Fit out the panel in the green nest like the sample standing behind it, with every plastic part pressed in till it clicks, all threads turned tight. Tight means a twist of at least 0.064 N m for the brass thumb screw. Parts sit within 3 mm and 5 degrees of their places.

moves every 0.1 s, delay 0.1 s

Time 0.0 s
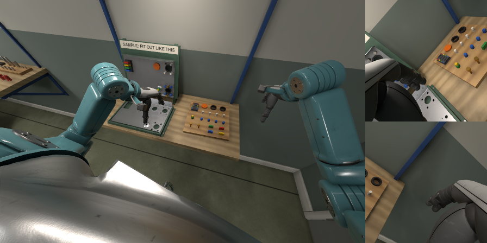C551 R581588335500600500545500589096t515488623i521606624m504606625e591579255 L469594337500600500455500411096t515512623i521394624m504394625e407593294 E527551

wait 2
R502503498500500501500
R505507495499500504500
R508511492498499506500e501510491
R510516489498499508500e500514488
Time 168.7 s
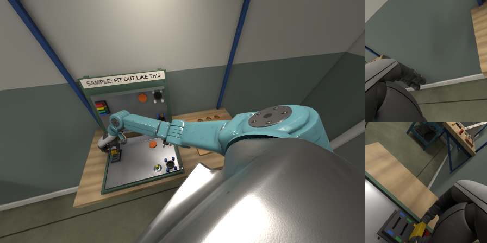C546 R408643332500600500403500475012t516528624i515566625m506545563e497589318 L387596224500600500576500435096t515512623i521394624m504394625e406571139 E450546

R501509500
R502510501
R502509501
R502509500
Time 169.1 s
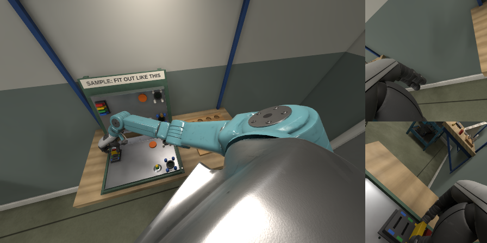C546 R407644332499600500403499475012t516529624i515566625m506545563e497589318 L387596224500600500576500435096t515512623i521394624m504394625e406571139 E450546

hold
hold
R501505500t501515496i502485496
R501501500t500499500i500499500
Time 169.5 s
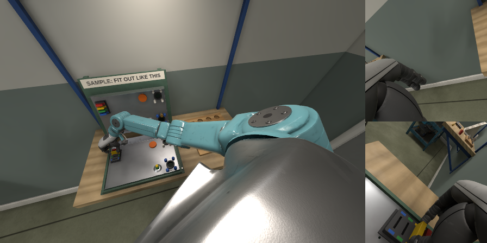C546 R407644332499600500403499475012t516529624i515566625m506545563e497589318 L387596224500600500576500435096t515512623i521394624m504394625e406571139 E450546

R501501500i500501500
Rt500499500i500501500
Rt500499500i500502500
R500499500t500498500i500502500
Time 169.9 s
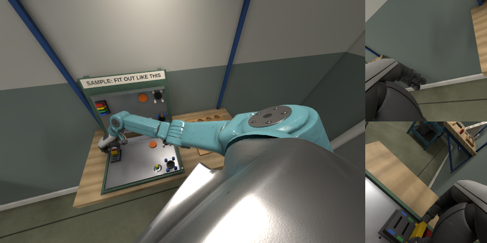C546 R408644332500600500403500475015t516526624i515568626m506545563e497589317 L387596224500600500576499435096t515512623i521394624m504394625e406571139 E450546

R500493500500499500500t500497500
R500488500t500498500
R500491500t500498500m500499505
Rt500499500m500500506
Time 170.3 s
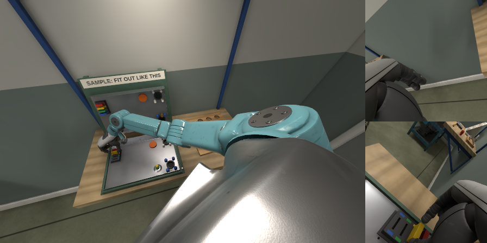C546 R408641332500600500403500474018t515524624i515570626m506544563e498589318 L387596224500600500576500435096t515512623i521394624m504394625e406571139 E450546

Rm500500506
Rm500500502
Rt500502500i501496500m500500506
R499500500t500508500i501490500
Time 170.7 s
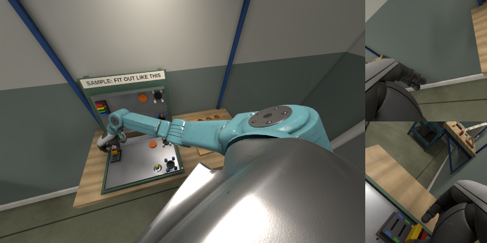C546 R408641332500600500403500474019t515523624i515571626m506544569e498589318 L387596224500600500576499435096t515512623i521394624m504394625e406571139 E450546

Rt500511500i501488500
Rt500509500i500494500
Rt500503500i500496499
Rt500499500
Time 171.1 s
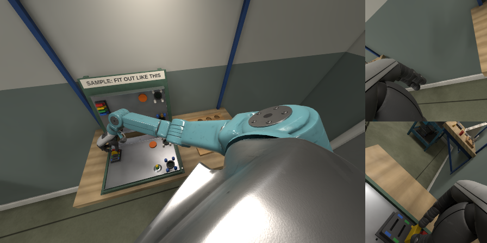C546 R408641332500600500403500474003t515534624i516560626m506544575e497589318 L387596224500600500576499435096t515512623i521394624m504394625e406571139 E450546

Rt500505498i501491497m500500499
Rt500501500i500500501m500499500
Rt500506499i500496499m500500499
Rt501515495i502487495m500500497
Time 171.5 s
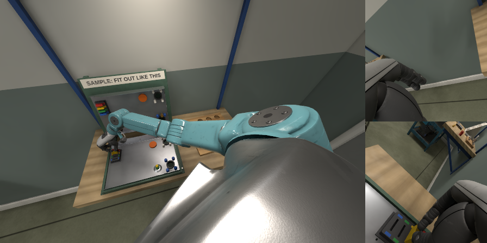C546 R408641332500600500403500474000t516536623i516555624m507544574e497589318 L387596224500600500576499435096t515512623i521394624m504394625e406571139 E450546

Rt500501500i500499500m499500500
R500500501t500495502i499507502m500500501
Rm500500502
Rt500497501
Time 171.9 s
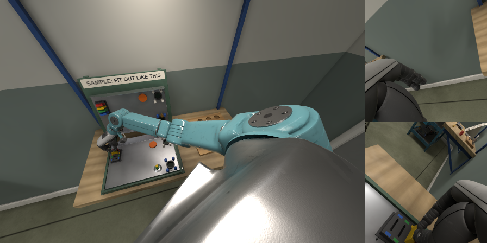C546 R408641332500600500403500474000t515537624i516556625m506544574e497589318 L387596224500600500576499435096t515512623i521394624m504394625e406571139 E450546

hold
hold
R500502500
R501505500
R502507500
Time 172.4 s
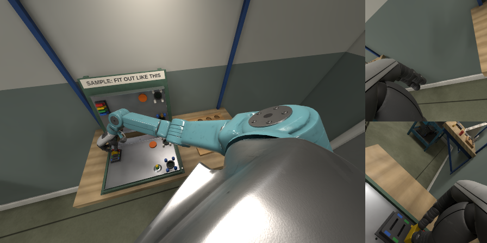C546 R408641332500600500403500474001t515535624i516558625m506544574e497589318 L387596224500600500576499435096t515512623i521394624m504394625e406571139 E450546

R504511500
R505516500
R507519501
R507519501
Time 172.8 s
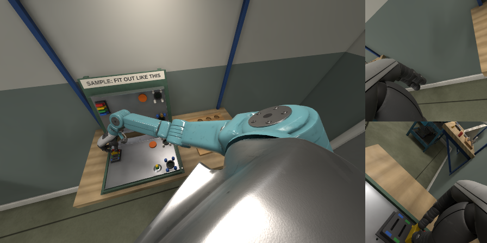C546 R407642332498600500403498474001t515535624i516557625m506544574e498590318 L387596224500600500576500435096t515512623i521394624m504394625e406571139 E450546

R507520501t500501500
Ri499502501
hold
Ri499503502
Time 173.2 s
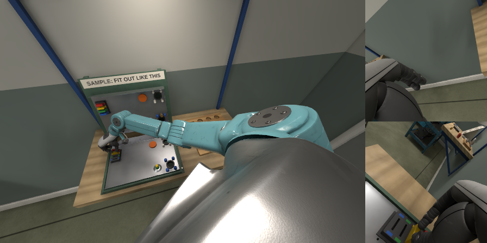C546 R407642332497600500403497474001t515534625i516556625m506544574e498590318 L387596224500600500576500435096t515512623i521394624m504394625e406571139 E450546

R507518501t500498500i499507502
R504510501t500492499i498515501
R502501501t500484499i498523500
R505492502t500483500i499527500
R513484503t500490500e515501512
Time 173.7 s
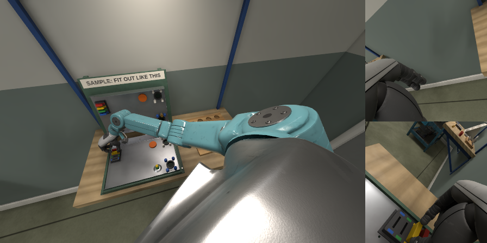C546 R409641332500600500403500474025t515521624i515577625m506544574e499590318 L387596224501600500576499435096t515512623i521394624m504394625e406571139 E450546

R530487506t500497500i500502500
R544496508i500494500
R551500511499499500500i500493500
R551500511
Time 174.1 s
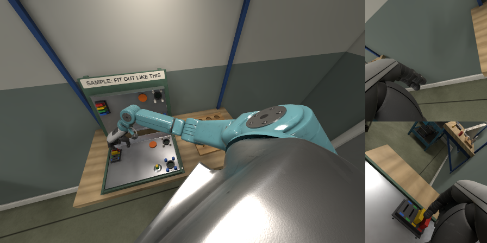C546 R422638335500600500403500474029t515518624i515579625m506544574e511593323 L387596224500600500576500435096t515512623i521394624m504394625e406571139 E450546

R551500510
R551501510500499499500
R551501510
R551501510
